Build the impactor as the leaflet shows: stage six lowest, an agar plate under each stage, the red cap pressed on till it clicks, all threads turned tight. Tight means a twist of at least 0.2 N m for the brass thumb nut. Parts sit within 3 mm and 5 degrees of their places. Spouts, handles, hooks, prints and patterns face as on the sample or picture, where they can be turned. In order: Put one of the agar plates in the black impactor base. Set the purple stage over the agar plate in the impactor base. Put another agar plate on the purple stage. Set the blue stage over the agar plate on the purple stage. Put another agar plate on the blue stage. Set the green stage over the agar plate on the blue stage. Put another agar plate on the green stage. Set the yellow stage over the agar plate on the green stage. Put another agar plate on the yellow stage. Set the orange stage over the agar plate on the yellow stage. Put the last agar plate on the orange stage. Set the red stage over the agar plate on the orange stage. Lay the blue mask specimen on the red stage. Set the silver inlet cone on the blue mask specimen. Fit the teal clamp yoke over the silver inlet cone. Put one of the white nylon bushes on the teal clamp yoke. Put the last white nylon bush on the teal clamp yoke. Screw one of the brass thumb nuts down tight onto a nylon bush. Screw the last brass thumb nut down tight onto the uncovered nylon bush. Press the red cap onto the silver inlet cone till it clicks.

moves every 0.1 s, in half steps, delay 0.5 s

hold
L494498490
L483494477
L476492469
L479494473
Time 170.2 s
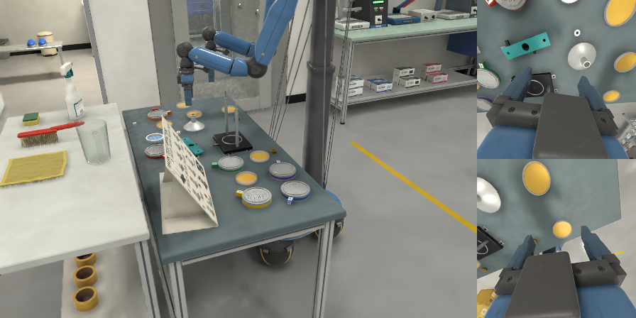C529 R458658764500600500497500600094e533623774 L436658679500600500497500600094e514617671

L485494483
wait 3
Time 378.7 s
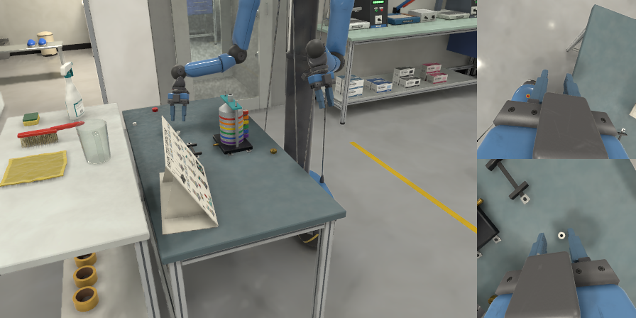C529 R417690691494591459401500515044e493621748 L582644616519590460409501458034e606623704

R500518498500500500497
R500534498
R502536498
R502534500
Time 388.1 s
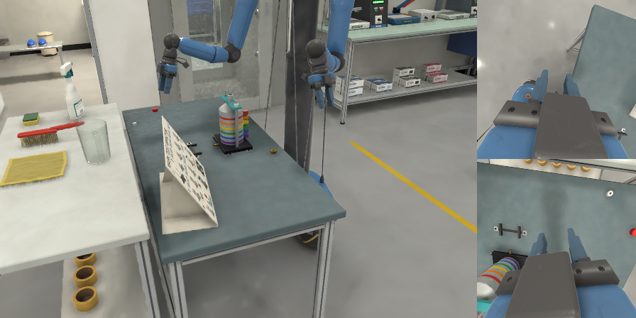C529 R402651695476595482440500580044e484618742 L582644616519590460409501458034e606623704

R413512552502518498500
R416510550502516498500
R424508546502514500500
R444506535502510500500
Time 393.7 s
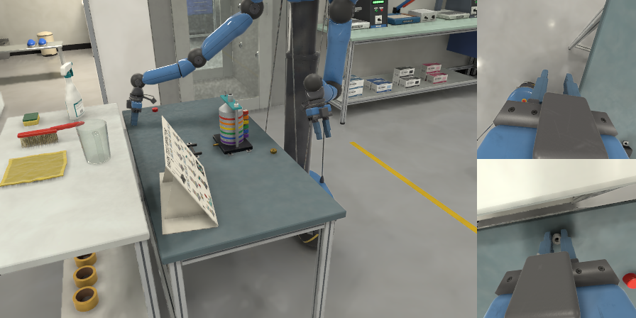C529 R354704724477597492467500594019e443624743 L582679616519590460409501458034e606657704

R500502500
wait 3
R500478500
R504452496
R519436485500496502500
R541434470500490500500
R560448457500488500500
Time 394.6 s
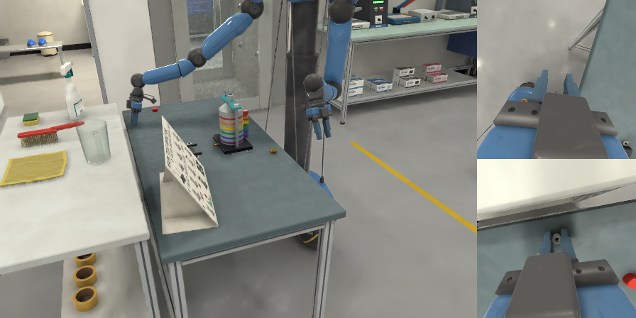C529 R354704724477597492467500594019e443623743 L582679616519590460409501458034e606657704

R571466446500488500500
R579482440500488500500
R581488438500488500500
R581492438500488498500
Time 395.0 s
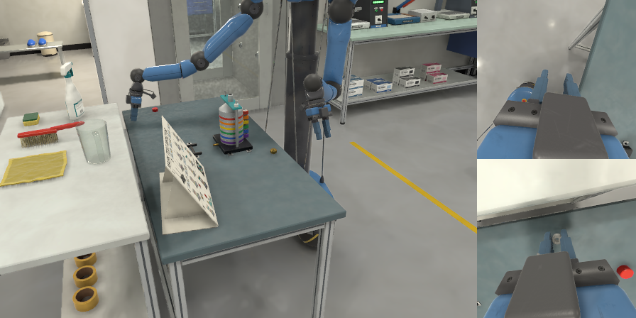C529 R356695722477597492466500594019e447629743 L582679616519590460409501458034e606657704

R581492440500488498500
R581492440500488500500
R581492440500488500500
R575490444500488498500
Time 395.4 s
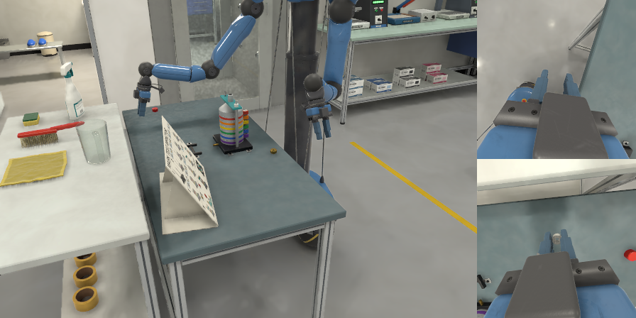C529 R371687711477597490457499590019e460640740 L582679616519590460409501458034e606657704

R566490451498490498500
R550490461498492498500
R533492474
R515496487500498500500
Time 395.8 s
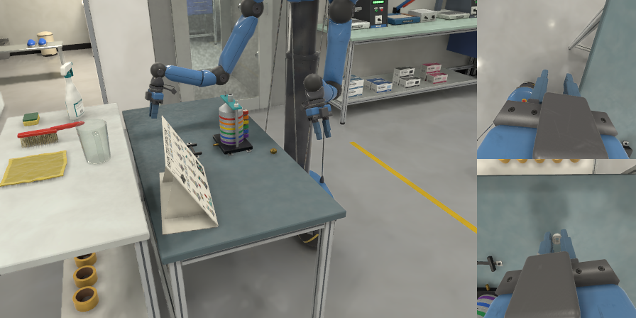C529 R389685698478597488449499586019e472646738 L582679616519590460409501458034e606657704

hold
hold
hold
B498499498
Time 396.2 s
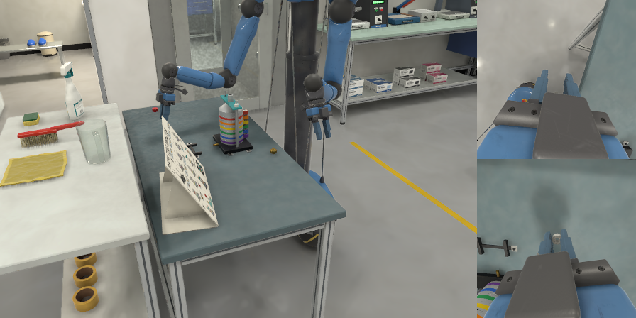C529 R403683687480597486443500582019e480649736 L582679616519590460409501458034e606657704

B492495492
R500498502 B483490484
B473485476
B465481470
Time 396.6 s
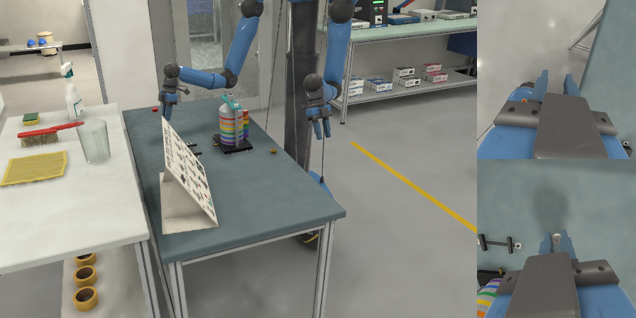C529 R405682685480597486442500582019e481650736 L582679616519590460409501458034e606657704

B459478464
B455476460
B454475458
B454475458
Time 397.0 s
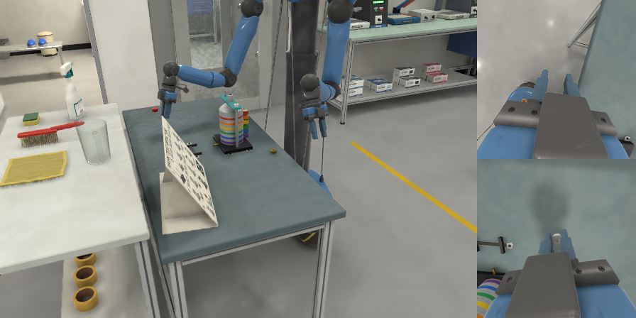C529 R401682700479597487446499584019e479650747 L575680622517590460407501462034e603657710

B456476460
B459478463
B464481468
B471485473
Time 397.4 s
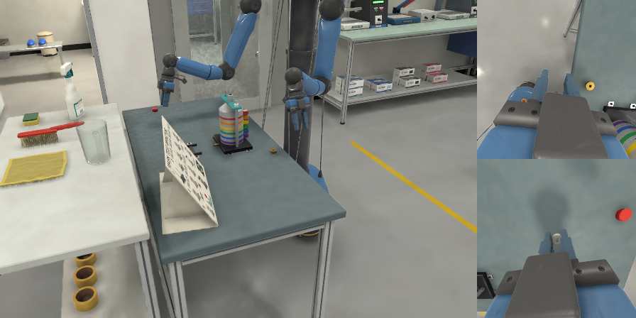C529 R395682738478597489455500589019e477650771 L560679643513590458404501472034e598657723

B479489480
B489493489
hold
hold
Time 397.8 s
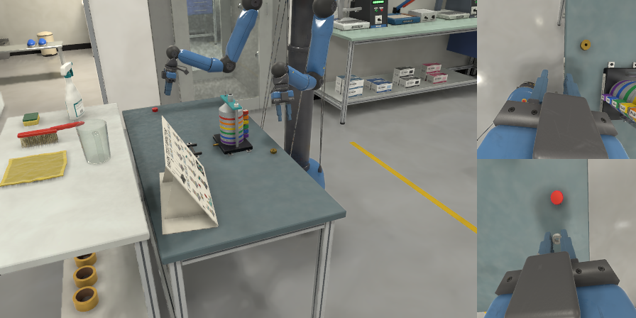C529 R393682781477597491466500594019e479650805 L545679667508590457401501484034e592657742

hold
hold
hold
hold
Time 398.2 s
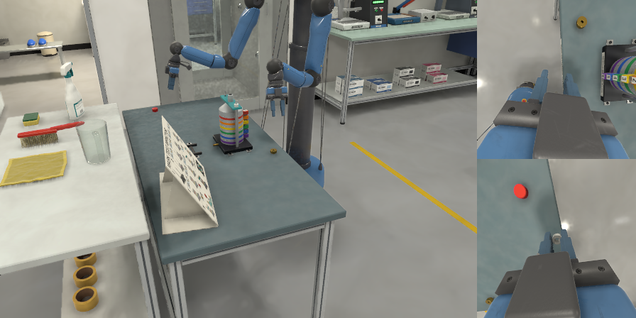C529 R394682799476597492471500596019e481650822 L540678677506590456401501489034e590657752

hold
hold
hold
R517496473500496500500
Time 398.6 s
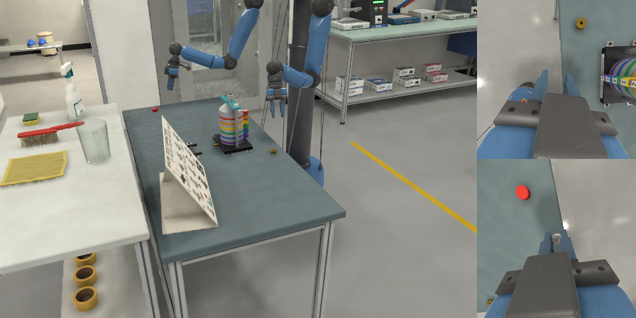C529 R393682797476597493470500596019e481650821 L540679676506590457401501488034e590657752

R535492446500492500500
R548486425500490500500
R556484413500490500500
R557482407500490500500
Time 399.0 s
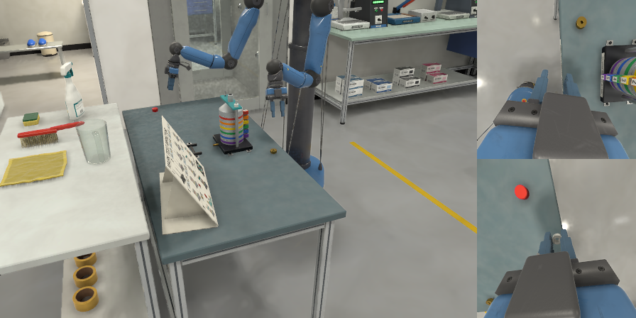C529 R393682798476597493471500596019e481650822 L540679676506590456401501489034e590657752

R555480407500488500500
R555478407500488500500
R553476409500488500500
R555474409498488498500
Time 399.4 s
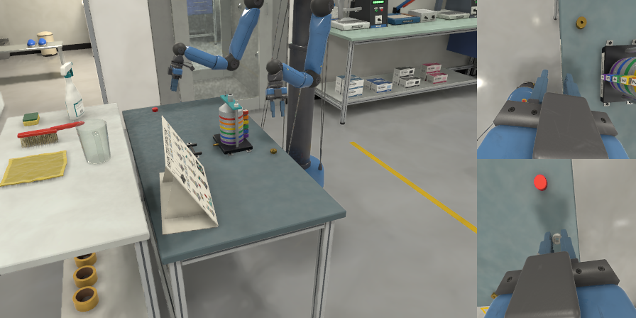C529 R403680782477597491464500593019e485651817 L540679676506590456401501488034e590657752

R555472409498490498500
R556472411500490500500
R556470411500488500500
R558470413500488500500
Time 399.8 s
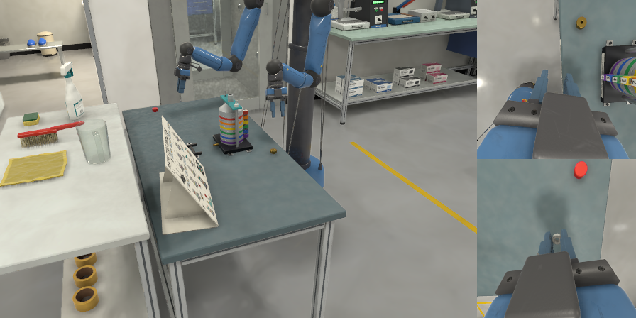C529 R414676764477597490457499590019e488651812 L540679676506590456401501488034e590657752

R558468415500488500500
R560466415498488498500
R560466415498490498500
R560464417500488500500
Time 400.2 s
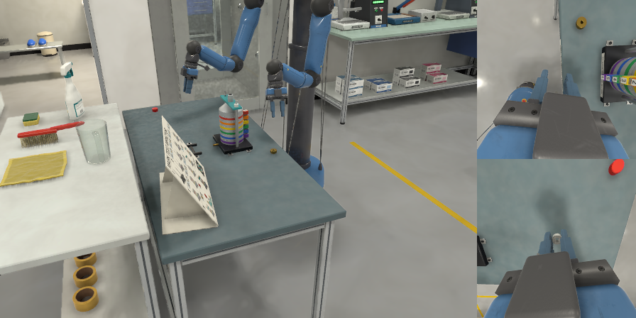C529 R426670744478597488450499586019e489649804 L540679676506590456401501488034e590657752

R562462419500488500500
R562460419500488500500
R562460419500488500500
R564458421498486498500
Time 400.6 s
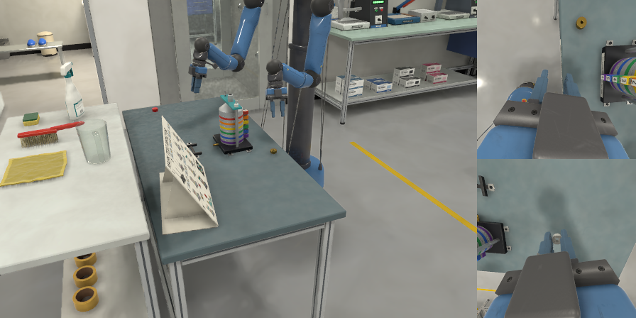C529 R439662725480597486442500582019e491645793 L540679676506590456401501488034e590657752

R564458423498486498500
R562458425500486500500
R560458429500486500500
R557462433498486500500
